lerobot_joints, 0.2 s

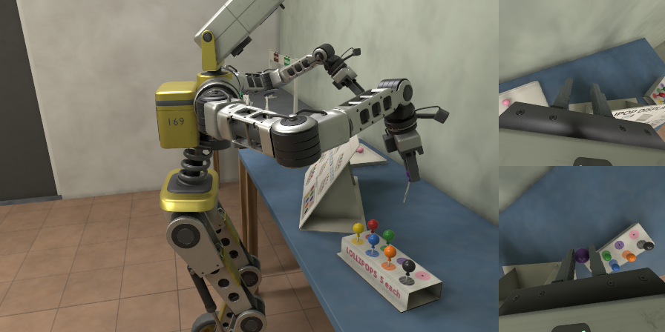R joints 91 62 -80 99 -97 83 -135, 513 -306 228, 33 5 -94, -12 -99 -10, 25. L joints 68 55 -47 108 -107 71 20, 546 208 304, 64 -38 -67, -46 -89 6, 34. Torso joints 414. Base. Camera 98 -1196 610, 3 93 -36, 100 -4 -2
{"right_j1.pos": 90.8, "right_j2.pos": 61.8, "right_j3.pos": -80.4, "right_j4.pos": 99.4, "right_j5.pos": -97.3, "right_j6.pos": 82.8, "right_j7.pos": -134.7, "right_grip.pos": 23, "left_j1.pos": 68.2, "left_j2.pos": 55.3, "left_j3.pos": -46.6, "left_j4.pos": 107.8, "left_j5.pos": -107.2, "left_j6.pos": 71.5, "left_j7.pos": 19.8, "left_grip.pos": 31, "t1.pos": 414.0, "forward.pos": 0.0, "left.pos": 0.0, "turn_left.pos": 0.0}

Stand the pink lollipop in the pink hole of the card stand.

{"right_j1.pos": 86.0, "right_j2.pos": 72.0, "right_j3.pos": -81.6, "right_j4.pos": 105.7, "right_j5.pos": -103.1, "right_j6.pos": 74.4, "right_j7.pos": -143.3, "right_grip.pos": 19, "left_j1.pos": 66.6, "left_j2.pos": 59.6, "left_j3.pos": -47.3, "left_j4.pos": 106.0, "left_j5.pos": -109.5, "left_j6.pos": 74.2, "left_j7.pos": 24.0, "left_grip.pos": 31, "t1.pos": 414.0, "forward.pos": 0.0, "left.pos": 0.0, "turn_left.pos": 0.0}
